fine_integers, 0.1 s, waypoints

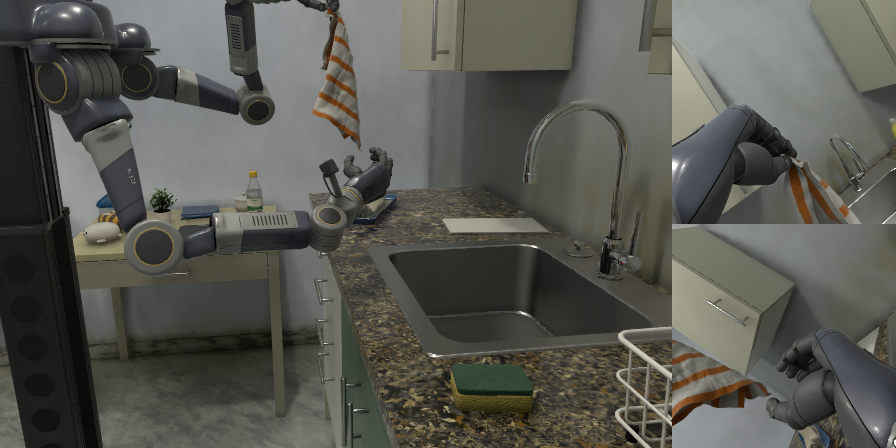R 586 -40 1150, -4 95 31, 98 -2 19, 34, tips 15 22 124, 21 71 125, 4 71 125, -13 72 122, -28 74 109. L 533 49 1452, 61 -37 -70, -66 24 -71, 0, tips 13 -47 123, 22 -54 127, 3 -47 125, -13 -47 122, -28 -49 109. Base. Camera 381 -1194 1334, 12 95 -27, 99 -13 -1
58624,-4048,114962,-8680,-11079,-14757,3350,1475,2244,12427,2093,7103,12545,367,7086,12493,-1267,7178,12199,-2775,7371,10926,53275,4897,145163,-14381,21910,-9960,0,1302,-4709,12309,2208,-5415,12670,307,-4722,12479,-1282,-4733,12168,-2793,-4900,10877,0,0,0

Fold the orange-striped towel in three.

59458,-2621,114415,-8344,-11019,-14798,3349,1487,2236,12426,2090,7109,12543,361,7175,12498,-1264,7184,12195,-2701,7360,10925,53143,4905,145297,-14369,21917,-9965,60,1912,-7635,10639,1905,-3159,11646,468,-3915,12012,-1280,-4805,12165,-2785,-4897,10877,-17,-48,2
